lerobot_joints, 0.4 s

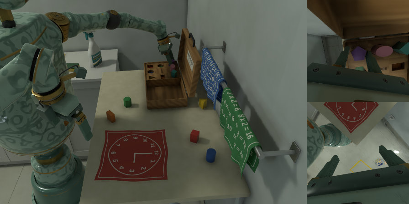R joints 120 68 -90 134 150 -110 33, 320 -236 351, 6 17 -98, 94 -34 0, 110. L joints 72 66 -96 36 139 -62 -28, 469 680 73, 35 -3 -94, -7 -100 1, 44. Torso joints 400. Base. Camera 642 -684 805, -17 78 -60, 98 19 -4
{"right_j1.pos": 120.0, "right_j2.pos": 68.2, "right_j3.pos": -89.8, "right_j4.pos": 133.7, "right_j5.pos": 149.9, "right_j6.pos": -110.1, "right_j7.pos": 33.4, "right_grip.pos": 100, "left_j1.pos": 72.1, "left_j2.pos": 66.5, "left_j3.pos": -95.8, "left_j4.pos": 36.2, "left_j5.pos": 139.1, "left_j6.pos": -61.6, "left_j7.pos": -28.4, "left_grip.pos": 40, "t1.pos": 399.6, "forward.pos": 0.0, "left.pos": 0.0, "turn_left.pos": 0.0}

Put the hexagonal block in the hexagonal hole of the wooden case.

{"right_j1.pos": 120.0, "right_j2.pos": 68.3, "right_j3.pos": -89.8, "right_j4.pos": 133.7, "right_j5.pos": 149.9, "right_j6.pos": -110.1, "right_j7.pos": 33.4, "right_grip.pos": 100, "left_j1.pos": 72.6, "left_j2.pos": 67.0, "left_j3.pos": -95.8, "left_j4.pos": 37.1, "left_j5.pos": 138.7, "left_j6.pos": -61.7, "left_j7.pos": -27.9, "left_grip.pos": 46, "t1.pos": 399.6, "forward.pos": 0.0, "left.pos": 0.0, "turn_left.pos": 0.0}
